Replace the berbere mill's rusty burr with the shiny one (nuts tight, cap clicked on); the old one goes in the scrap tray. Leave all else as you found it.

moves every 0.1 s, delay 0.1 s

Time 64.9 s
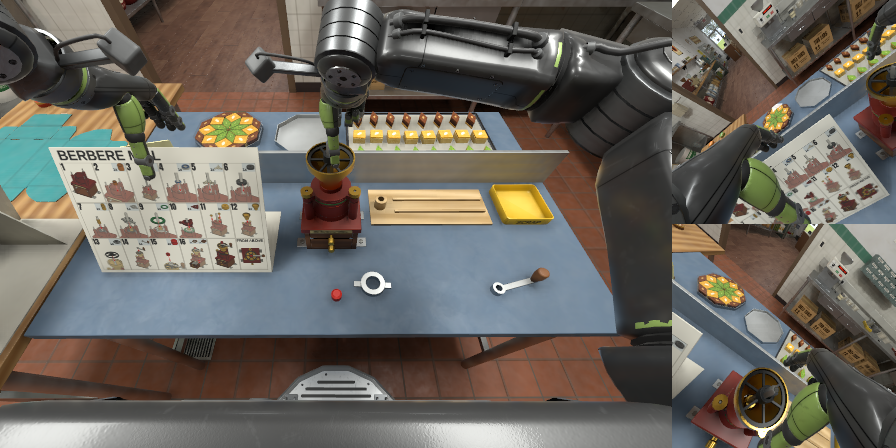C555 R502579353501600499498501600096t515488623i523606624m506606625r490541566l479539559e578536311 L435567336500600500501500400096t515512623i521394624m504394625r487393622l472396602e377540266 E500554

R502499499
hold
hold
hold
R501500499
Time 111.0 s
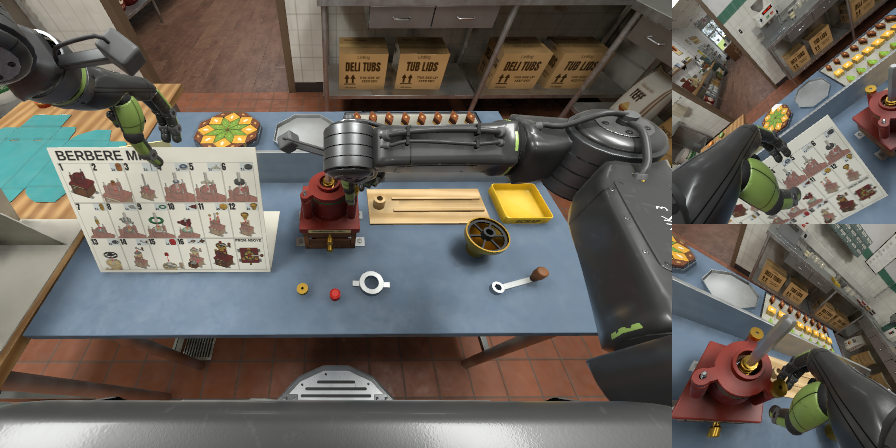C555 R512605345500600500535500594031t515525625i523572626m506570626r490540566l478539560e580553311 L435567336500600500500500400043t515482625i524425626m506425625r491460566l479461560e376535264 E500554

R512499514
R531498501
R532499483
R517500478t494506499e515499495
R488500484e488499504
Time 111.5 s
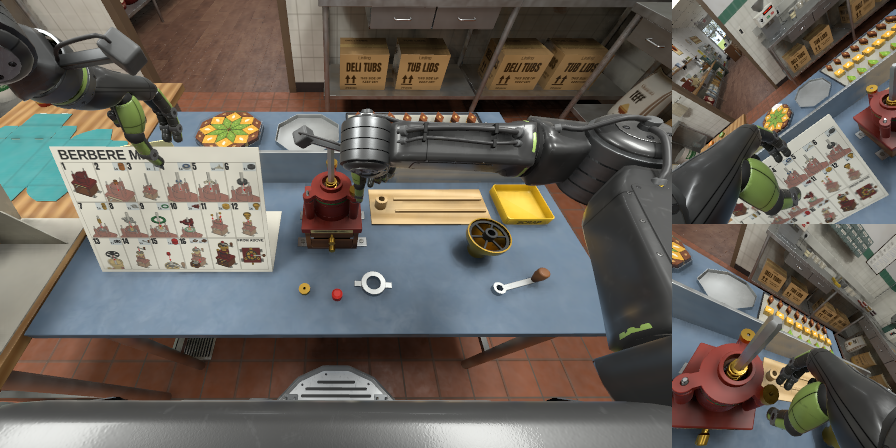C555 R520605346500600500534500594030t516523625i523569626m506569626r490540566l478539560e586553309 L435567336500600500500500400043t515482625i524425626m506425625r491460566l479461560e377535264 E500554

R471499498e471499510
R470499514e469500509
R487499518i500495499e485499504
R513497514m500498499
R531499501
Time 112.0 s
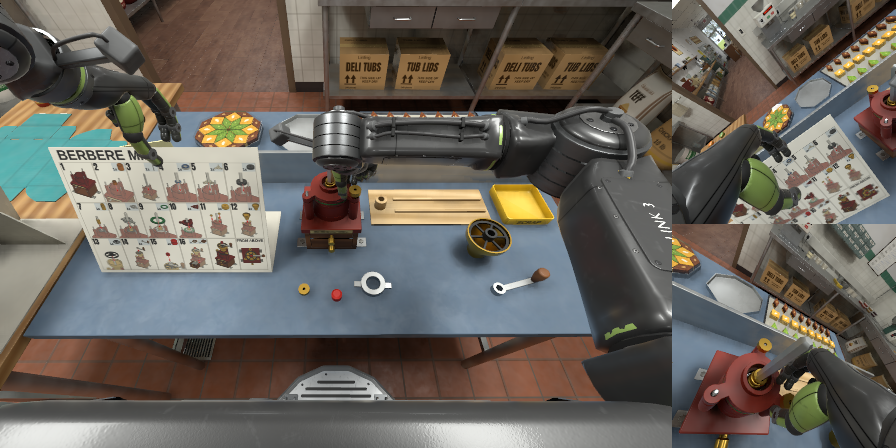C555 R511605349501600500534500594028t515525625i523568625m506569626r490540566l478539560e578552312 L435568336501600500500500400043t515482625i524425626m506425625r491460566l479461560e377535264 E500554

R532499484t500501500i500501500
R516500479t497507499
R487500484
R472499497t500501499
R476498512i500499500
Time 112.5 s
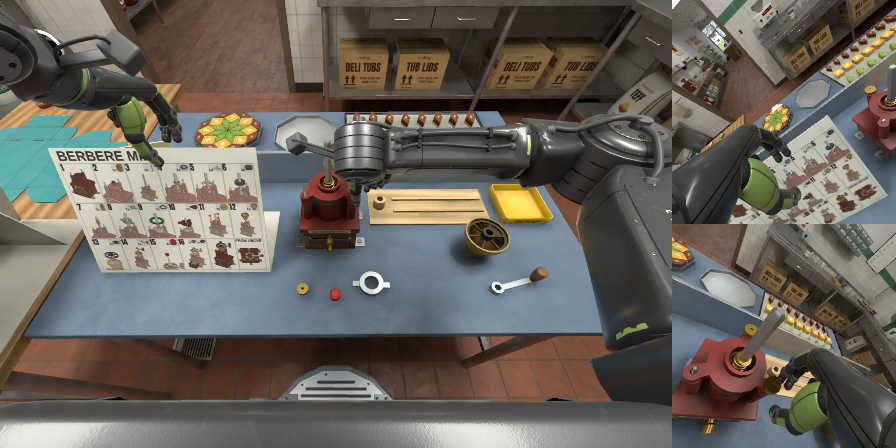C555 R515605344500600501534499594030t515525625i524573626m506569625r490540566l478539560e583553310 L435567336500600500500500400043t515482625i524425626m506425625r491460566l479461560e375535264 E500554

R490499512t500499500i500494499
R507499501e505495499
R515499495i500499500e511496497
R510498496
Ri500501500
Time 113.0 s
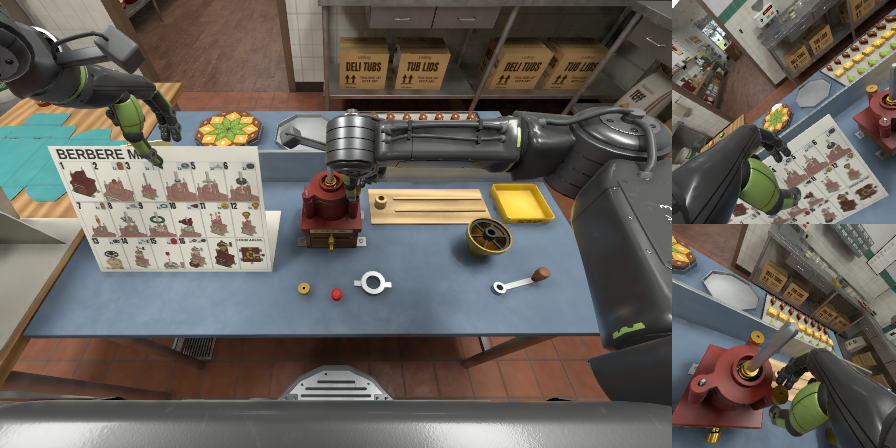C555 R514605346500600500534500594029t515525624i524568625m506569625r490540566l478539560e582552311 L435567336500600500500500400043t515482625i524425626m506425625r491460566l479461560e376535264 E500554

hold
hold
hold
R490499504
R483499509
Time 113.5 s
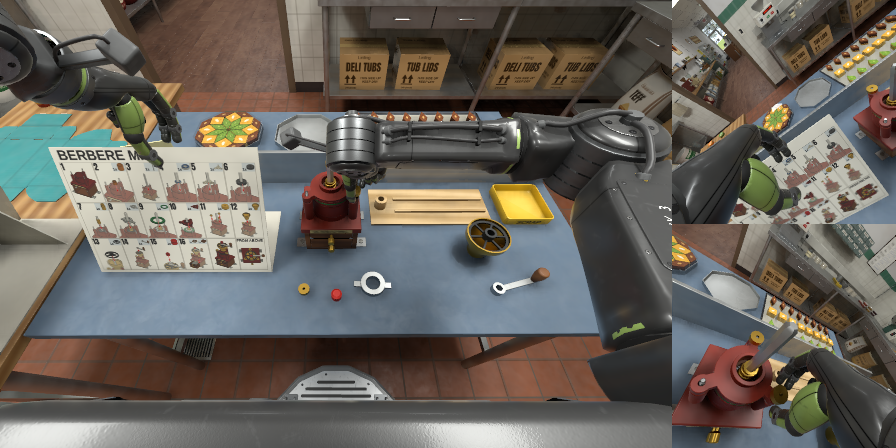C555 R514605347500600500534500594029t515525624i524569625m506569625r490540566l478539560e582552311 L435568336500600500501500400043t515482625i524425626m506425625r491460566l479461560e376535264 E500554

R499499509
R522499505
R531499492
R527499479
R503500480t498507499e500498500
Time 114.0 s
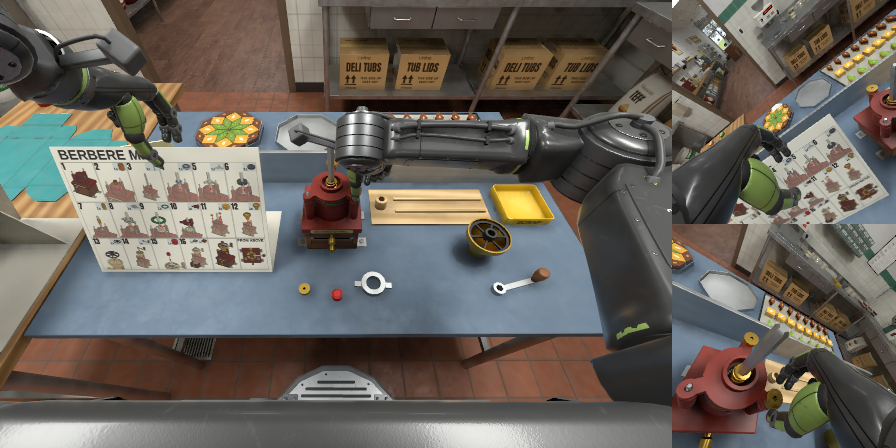C555 R519605347500600500534500594032t516522625i524569625m506569625r490540566l478539560e585553310 L435567336500600500500500400043t515482625i524425626m506425625r491460566l479461560e377535264 E500554

R477500489t500502500
R469499506
R475498518
R500499517i500496500
R525499508i500499500
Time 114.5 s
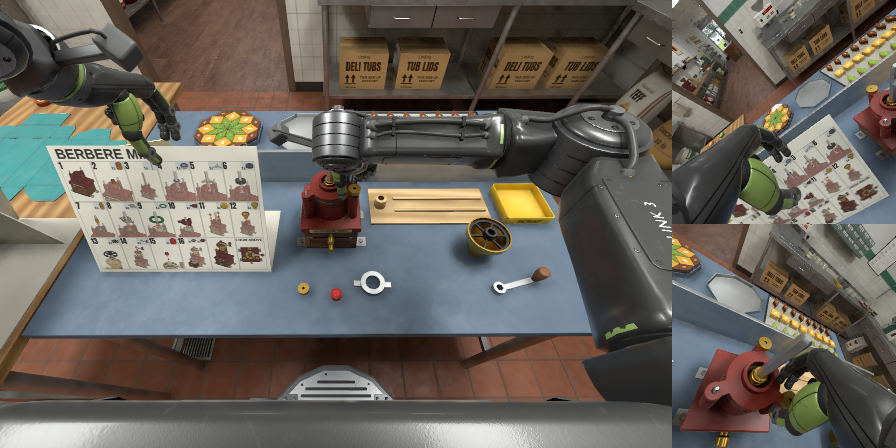C555 R510604349500600500534500594029t515525625i524569625m506569625r490540566l478539560e578552312 L435567336500600500500500400043t515482625i524425626m506425625r491460566l479461560e377535264 E500554

R533499492
R527499479
R502500481t497506499e500497500
R476500490t499502499
R469499506
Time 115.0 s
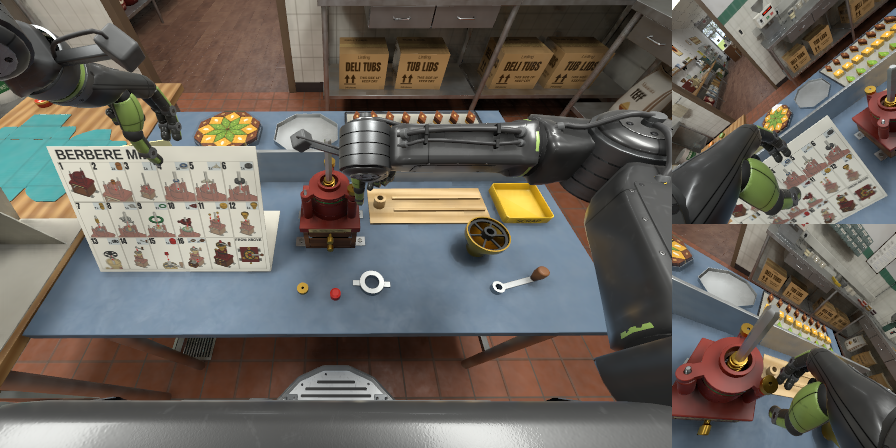C555 R516604344500600500534500594029t515525625i524570625m506569625r490540566l478539560e585552310 L435566336500600500500500400043t515482625i524425626m506425625r491460566l479461560e375535264 E500554

R476499517
R500499517
R525499508
R533499492
R527499480t497504500
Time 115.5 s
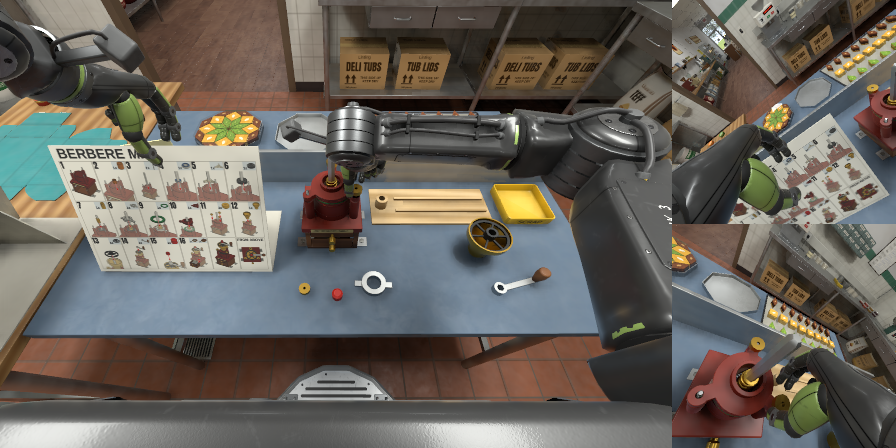C555 R516604349500600500534500594035t518518625i524569625m506569625r490540566l478539560e582552311 L435567336501600500500500400043t515482625i524425626m506425625r491460566l479461560e377535264 E500554

R501499481t498506500e500498500
R477499489t500501500
R473499505
R482500514
R498499507i500496500
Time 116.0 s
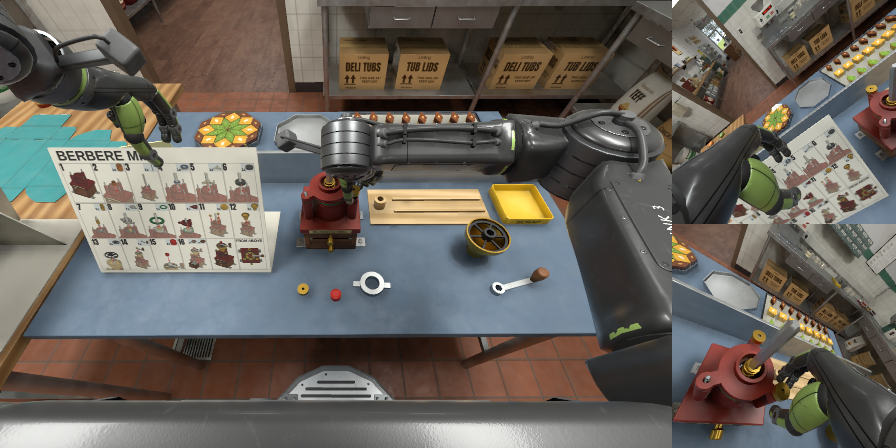C555 R512605346500600500534500594030t515525624i524570626m506571625r490540566l478539560e580553311 L435568336500600500500500400043t515482625i524425626m506425625r491460566l479461560e376535264 E500554

R513498497i500499500
R513498495
R506499498
R501500499
hold
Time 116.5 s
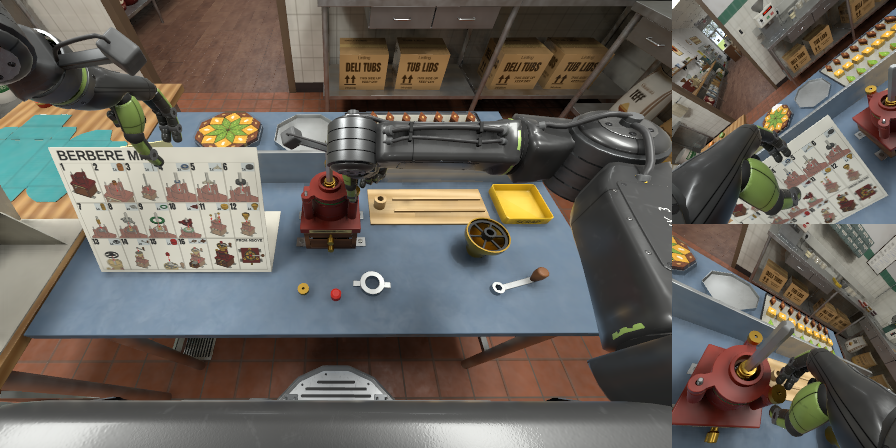C555 R514605347500600500534500594029t515525624i524568625m506569625r490540566l478539560e582553311 L435567336500600500500500400043t515482625i524425626m506425625r491460566l479461560e376535264 E500554

R498499500
R489499504
R483499508
R500499509e497497501
R523499506
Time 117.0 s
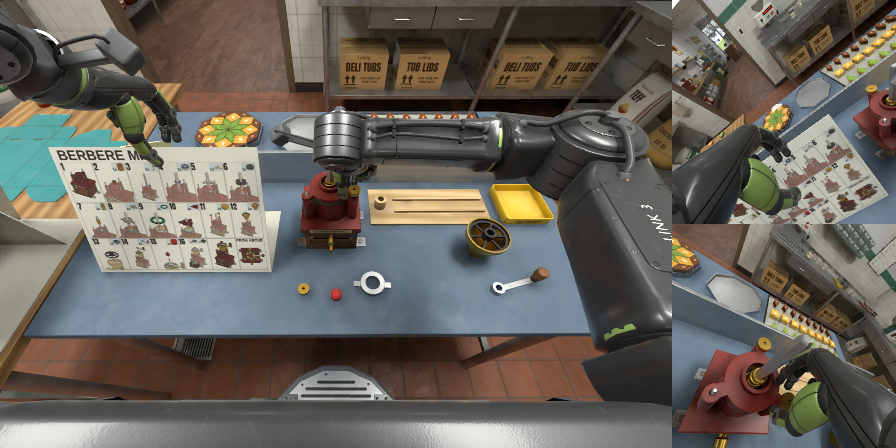C555 R510605349500600500534500594029t515525624i524568625m506569625r490540566l478539560e577553312 L435567336500600500500500400043t515482625i524425626m506425625r491460566l479461560e376535264 E500554

R532499492
R527499479
R502499480t498507499
R477500489t500502500
R469500506e468497510
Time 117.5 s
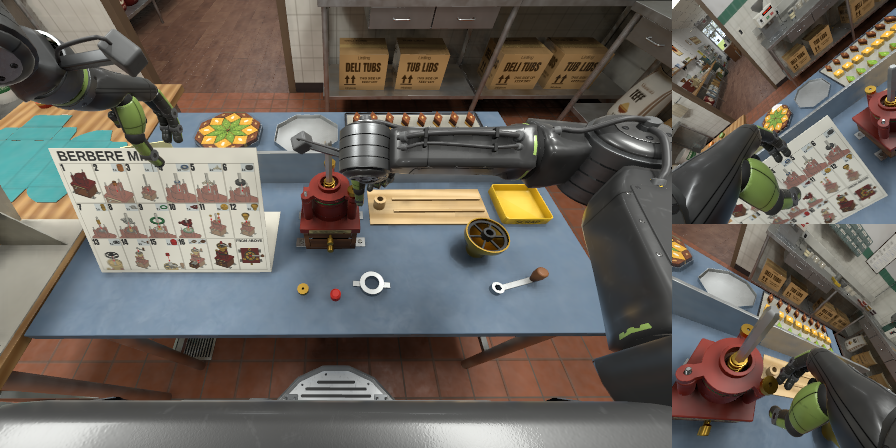C555 R516605344500600501534500594029t515525624i524570626m506569625r490540566l478539560e585553310 L435567336500600500500500400043t515482625i524425626m506425625r491460566l479461560e375535264 E500554

R475499518e475496507
R500498517
R525498508
R533500492
R527500480t496504499
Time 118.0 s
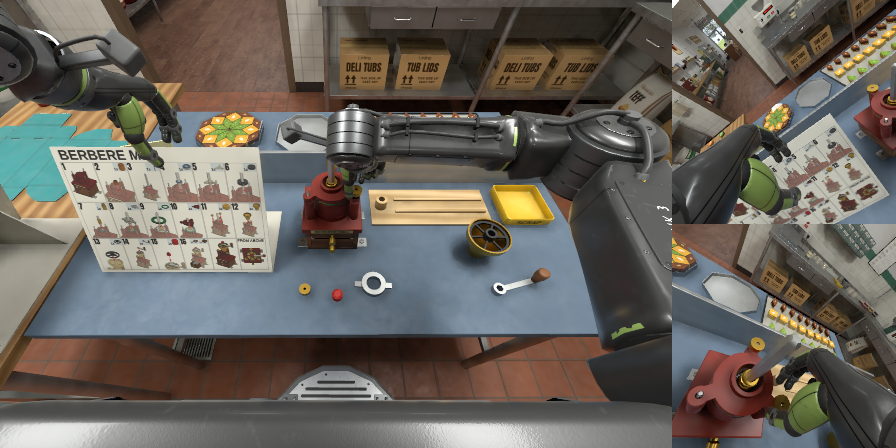C555 R516605349500600500534500594035t519518625i524569625m506569625r490540566l478539560e582552311 L435568336501600500500500400043t515482625i524425626m506425625r491460566l479461560e377535264 E500554

R502500481t497506499
R476499489t499502500
R468499506e468497510
R475499518t501500500
R500499516
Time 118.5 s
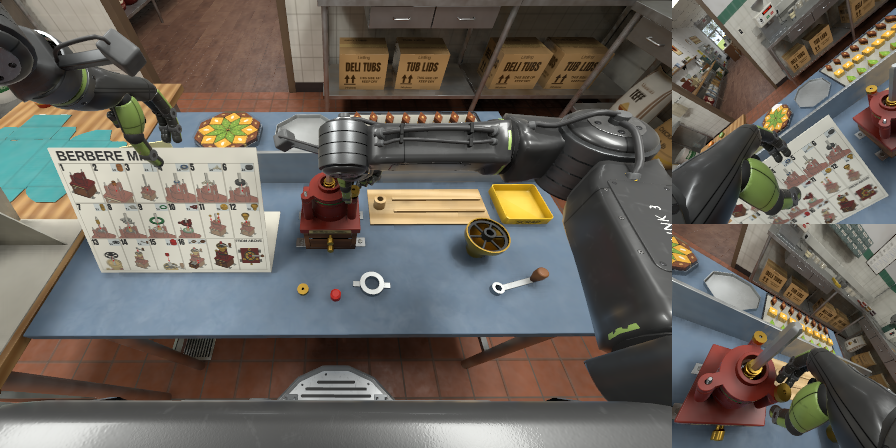C555 R511605346500600500534500594030t514525624i524570626m506571626r490540566l478539560e579553311 L435568336500600500500500400043t515482625i524425626m506425625r491460566l479461560e376535264 E500554

R525498508
R533498492t500499500
R526499480
R501500481t498506499
R477500489t499502500
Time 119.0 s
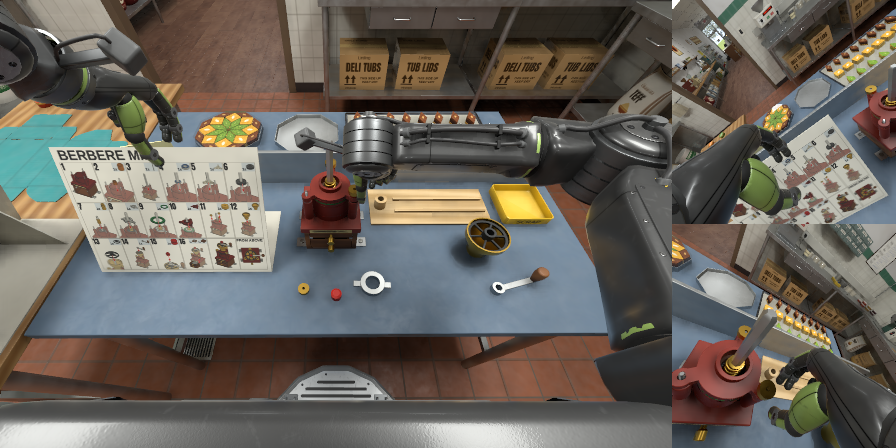C555 R519605345500600500534500594030t515524624i524569625m506569625r490540566l478539560e586553309 L435567336500600500500500400043t515482625i524425626m506425625r491460566l479461560e376535264 E500554

R473499505t500501500e475499508
R482499514e483497505
R499499507i499496499e497496501
R513499497i500499500e512499497
R513498495
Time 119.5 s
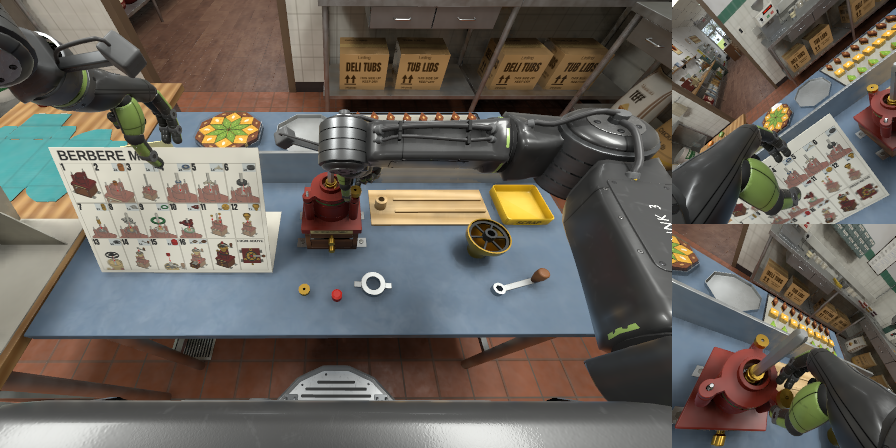C555 R513605347500600500534500594028t515525624i524568625m506569625r490540566l478539560e580552311 L435568336500600500500500400043t515482625i524425626m506425625r491460566l479461560e377535263 E500554

hold
hold
hold
hold
hold
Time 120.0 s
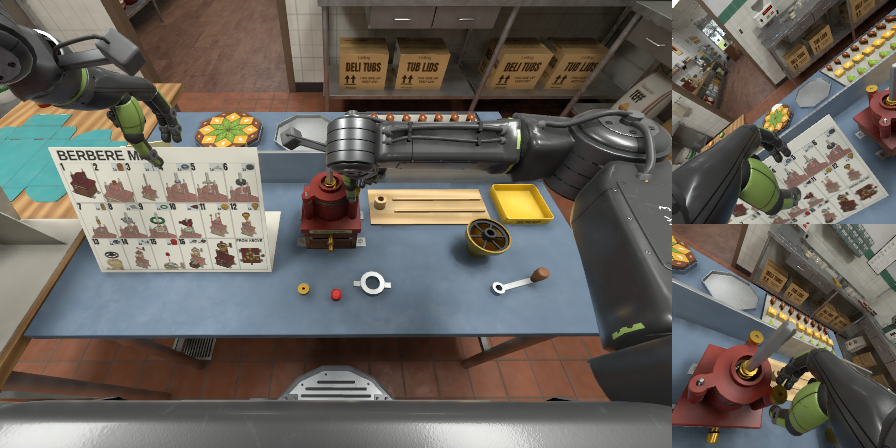C555 R514605346500600500534500594028t515525624i524568625m506569625r490540566l478539560e582552311 L435568336500600500500500400043t515482625i524425626m506425625r491460566l479461560e376535264 E500554

R490498503
R482499509
R499500510
R523499506
R532498491
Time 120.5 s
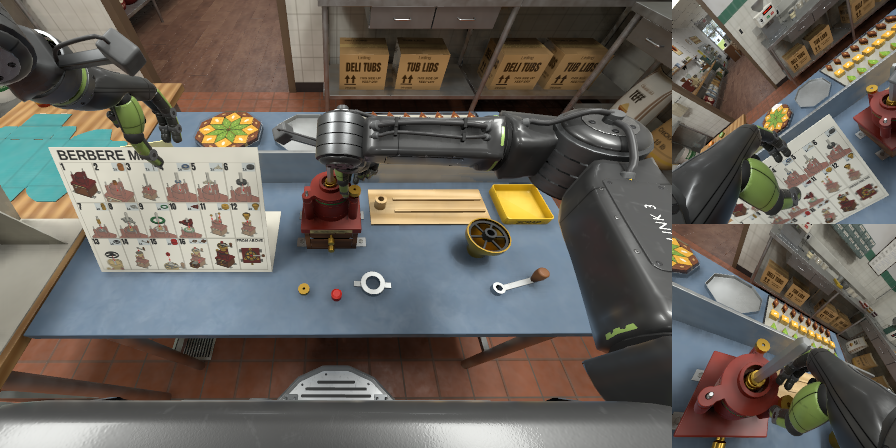C555 R513605350500600500534500594030t516524625i524568625m506569625r490540566l478539560e579553312 L435568336500600500500500400043t515482625i524425626m506425625r491460566l479461560e377535264 E500554

R526499479
R502500480t498507499e500499500
R477500489t499502500e476498508
R469499506
R475499518t500499500
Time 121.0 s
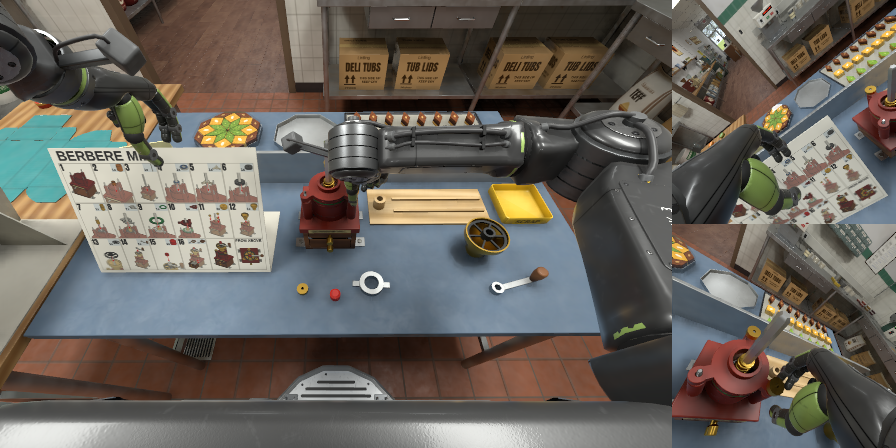C555 R513605344500600501534499594031t515525624i524574626m506569625r490540566l478539560e582553311 L435567336500600500500500400043t515482625i524425626m506425625r491460566l479461560e375535264 E500554

R500499517
R525498508
R533498492
R527499479t497504499
R502500480t498507499e500498500
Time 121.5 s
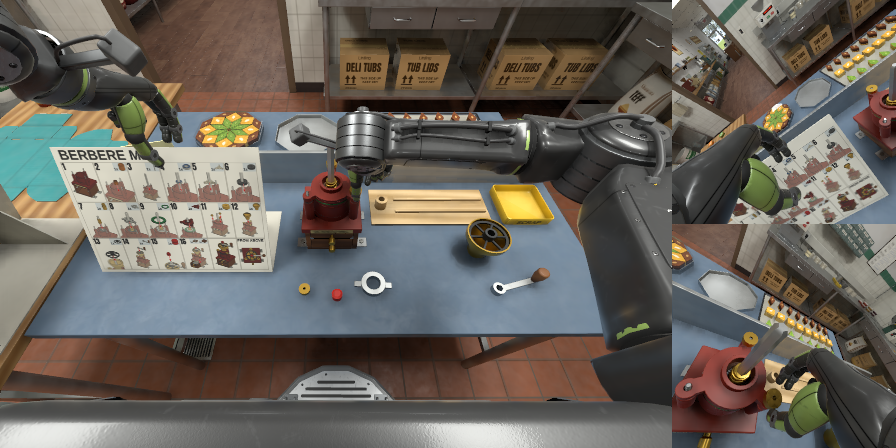C555 R519605347500600500534500594032t515522625i524569626m506569625r490540566l478539560e585553310 L435567336500600500500500400043t515482625i524425626m506425625r491460566l479461560e377535264 E500554

R476500490t500502500
R469499507
R475499518
R500499516
R525498508
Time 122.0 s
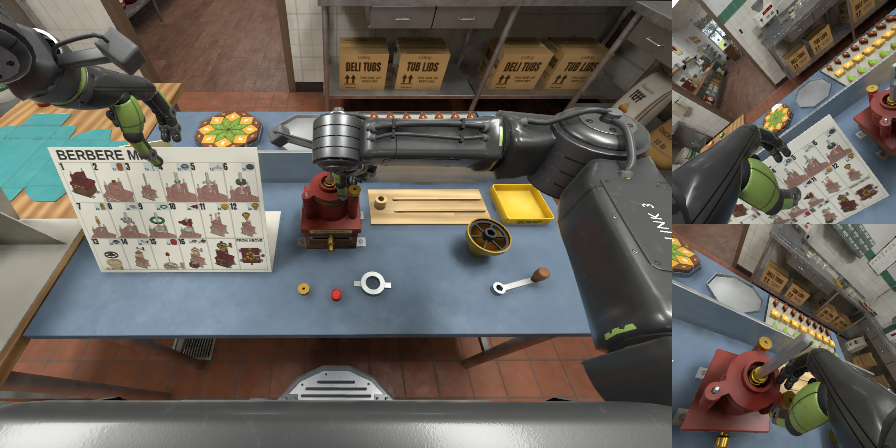C555 R510605349500600500534500594029t515525624i524569626m506569625r490540566l478539560e578553312 L435567336500600500500500400043t515482625i524425626m506425625r491460566l479461560e377535264 E500554

R533498492
R527499480e524498492
R501500481t498506499e500498500
R477500489t499502500
R473499505
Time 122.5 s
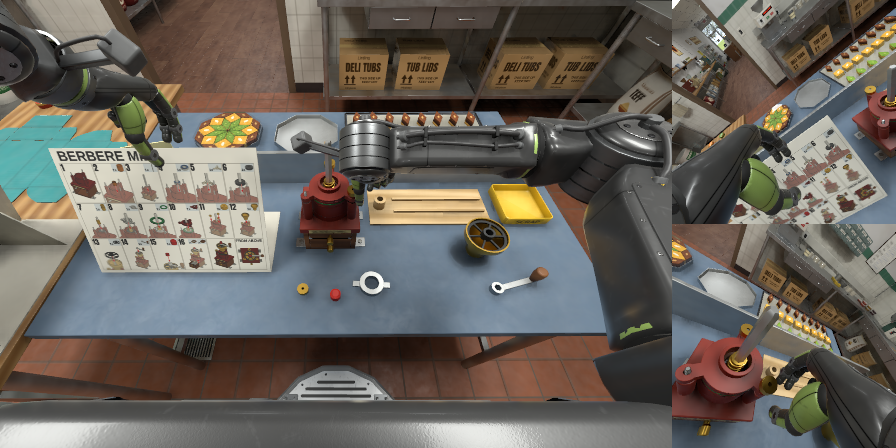C555 R516605344500600501534500594029t515525624i524570626m506569625r490540566l478539560e585553310 L435567336500600500500500400043t515482625i524425626m506425625r491460566l479461560e375535264 E500554

R481499514
R498499507t500499500i499496499
R513499497i500499500
R513499495
R506499497i500501500
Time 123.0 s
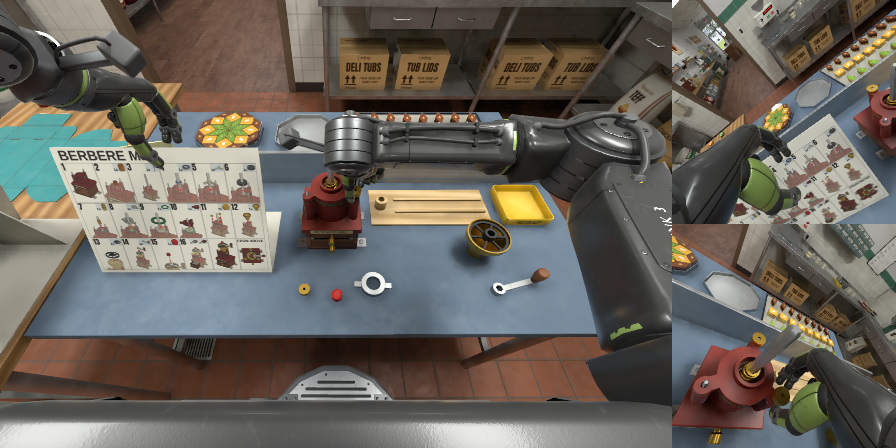C555 R514605347500600500534500594029t514525625i524568625m506569625r490540566l478539560e581553311 L435568336500600500500500400043t515482625i524425626m506425625r491460566l479461560e377535264 E500554

R501499499
hold
hold
hold
R490499504
